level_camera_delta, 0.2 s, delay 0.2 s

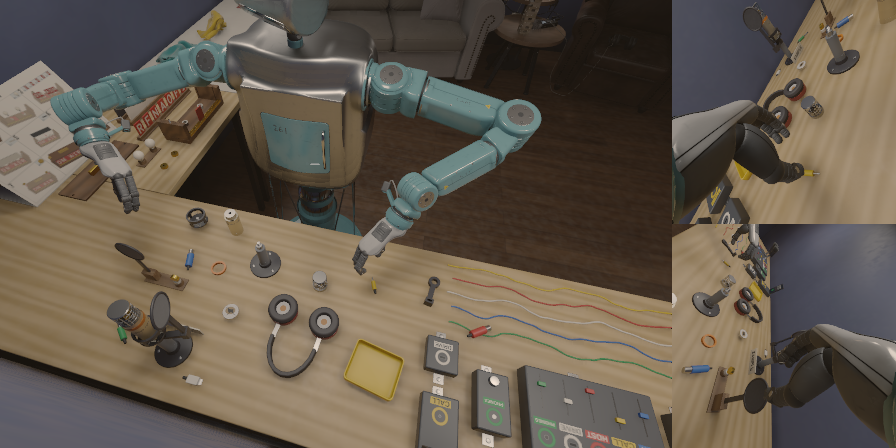R -488 573 488, -7 92 -38, 74 -21 -64, 46, tips 15 16 124, 21 77 126, 4 78 126. L 90 714 415, -1 100 -3, 76 3 65, 46, tips 15 -16 124, 21 -77 126, 4 -77 125. Base. Camera 823, 0 80 60, 100 0 0

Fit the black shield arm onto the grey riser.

R500500500500500500501t500500500i500500500m500500500 L573503473504416500499t500500500i500500500m500500500 B500500500
